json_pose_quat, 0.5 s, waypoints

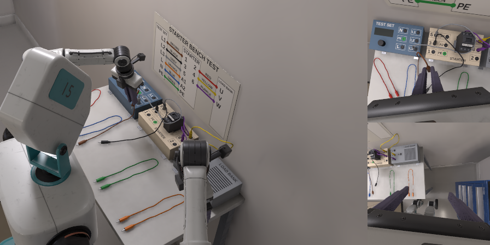R 385 -216 404, 22 17 -96, -13 -97 -20, 128. L 528 453 184, 23 9 -97, 36 -93 0, 13. Base. Camera -58 -731 1309, 43 59 -68, 85 -51 10
{"right": {"position": [0.385, -0.216, 0.404], "rotation": [0.092, -0.987, 0.074, -0.105], "gripper": 0.128}, "left": {"position": [0.528, 0.453, 0.184], "rotation": [0.022, -0.975, -0.183, -0.121], "gripper": 0.013}, "base": [0.000, 0.000, 0.000]}

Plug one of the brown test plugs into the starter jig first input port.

{"right": {"position": [0.384, -0.216, 0.404]}, "left": {"position": [0.588, 0.448, 0.169], "rotation": [0.070, -0.928, -0.228, -0.287], "gripper": 0.000}}
